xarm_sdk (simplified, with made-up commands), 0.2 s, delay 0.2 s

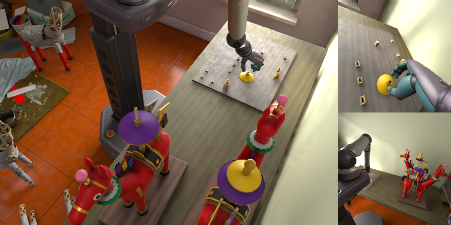R 447 320 745, 0 -2 -100, 63 77 -1, 32, tips 15 23 125, 24 70 125, 6 70 126, -10 40 66, -21 39 59. Base. Camera 734 -622 1672, -37 45 -81, 77 63 0
arm.set_servo_cartesian([447.4, 320.4, 745.2, -179.5, 0.8, 140.8])
arm.set_gripper_position(286)
arm.move_thumb(15.4, 23.0, 124.5)
arm.move_index(23.9, 70.4, 125.3)
arm.move_middle(6.2, 70.2, 125.6)
arm.move_ring(-10.1, 40.0, 66.0)
arm.move_little(-21.4, 38.9, 59.4)
base.move(0.0, 0.0, 0.0)

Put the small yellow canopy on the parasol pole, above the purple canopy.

arm.set_servo_cartesian([447.8, 318.9, 730.1, -179.6, 0.3, 141.2])
arm.set_gripper_position(288)
arm.move_thumb(15.3, 23.1, 124.5)
arm.move_index(24.5, 69.8, 125.4)
arm.move_middle(6.2, 70.5, 125.7)
arm.move_ring(-10.2, 40.2, 65.6)
arm.move_little(-20.7, 39.0, 58.6)
base.move(0.0, -0.1, 0.0)
